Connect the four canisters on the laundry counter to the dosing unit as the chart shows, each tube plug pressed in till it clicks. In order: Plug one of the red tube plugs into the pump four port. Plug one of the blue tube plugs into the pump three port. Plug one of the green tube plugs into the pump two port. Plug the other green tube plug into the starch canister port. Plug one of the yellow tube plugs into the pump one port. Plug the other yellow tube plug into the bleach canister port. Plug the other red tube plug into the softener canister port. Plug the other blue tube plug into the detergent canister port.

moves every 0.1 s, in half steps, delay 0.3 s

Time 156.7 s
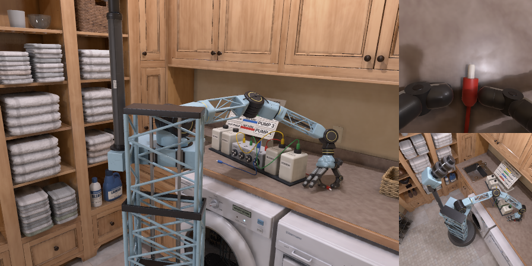C516 R678677617500594466402493480026t500474658i530624657m500524660r470624657e570571647

hold
Rm500498500
Rt500502502m500495500
Rm500495500
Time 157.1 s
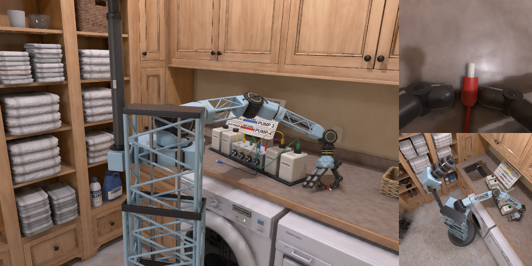C516 R678678617501594466402494480025t500475656i530624657m500524660r470624657e569572647

Rt500503502m500495500
Rm500495500
R497512498498500503500t500503501m500495500
Rt500503501m500495500
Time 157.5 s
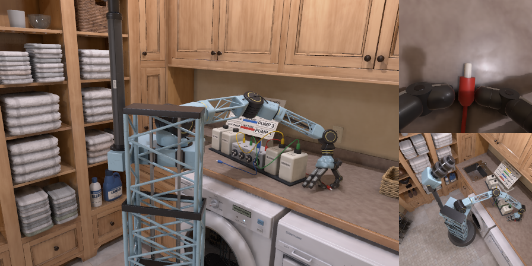C516 R678678617501594466402494480019t500476657i530624657m500519660r470624657e569572647

R495512497t500503501m500499500
Rt500503499i500498502m500492495r500499501
Rt500509496i500495504m500483489r500495504
R497514498t500514493i500493506m500476484r500491507
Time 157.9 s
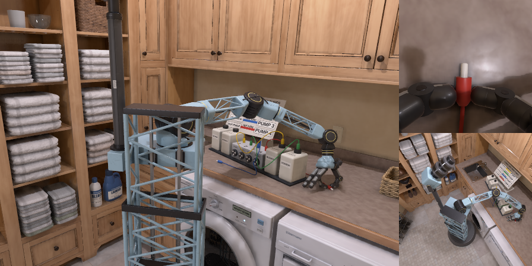C516 R678677617501594466402494480014t500478657i530624657m500515661r470624657e569572647

Rt500513494i500492506m500478487r500492507
Rt500514494i500492506m500478487r500492506
Ri500492506
Ri500492505r500492506
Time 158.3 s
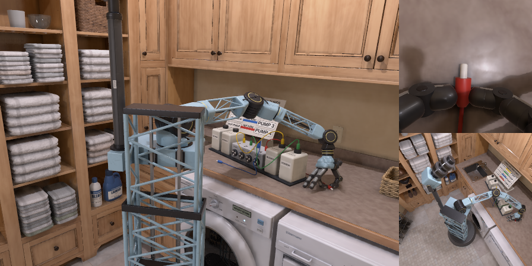C516 R678678617500594466402493480010t500479655i530618662m500513658r470621660e570572647

Ri500492505r500492506
Ri500492505
R500500500500500500500i500492505
R498496499i500492504r500492506
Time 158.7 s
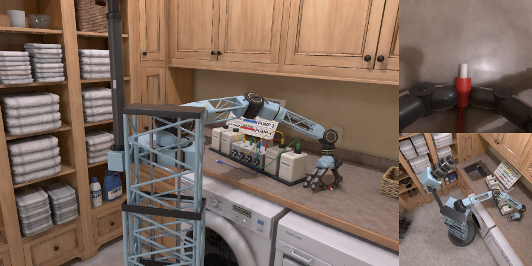C516 R678678617500594466402492480010t500479656i530608669m500513659r470619661e570572646

R497490498499500497500i500492504r500492506
R497478498t500514493i500493503r500492505
R498464499t500511495i500494503m500482490r500492505
R500452500t500508497m500487494r500492505
